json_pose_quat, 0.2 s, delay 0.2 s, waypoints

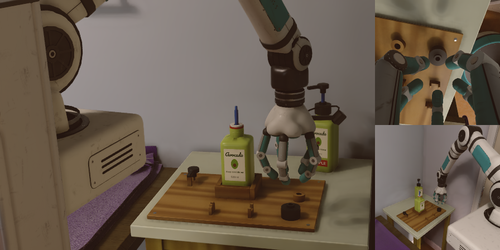R 617 -168 101, 0 1 -100, -84 54 1, 48, tips 0 -32 146, 30 -10 147, 19 26 147, -19 26 147, -30 -9 146. Base. Camera -548 -564 595, 84 46 -30, 46 -89 -6
{"arm": {"position": [0.617, -0.168, 0.101], "rotation": [0.000, 0.481, -0.877, -0.003], "gripper": 0.048, "thumb": [0.000, -0.032, 0.146], "index": [0.030, -0.010, 0.147], "middle": [0.019, 0.026, 0.147], "ring": [-0.019, 0.026, 0.147], "little": [-0.030, -0.009, 0.146]}, "base": [0.000, 0.000, 0.000]}

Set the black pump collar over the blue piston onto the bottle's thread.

{"arm": {"position": [0.616, -0.170, 0.076], "rotation": [0.000, 0.480, -0.877, -0.001], "middle": [0.019, 0.026, 0.146]}, "base": [0.000, 0.001, 0.000]}
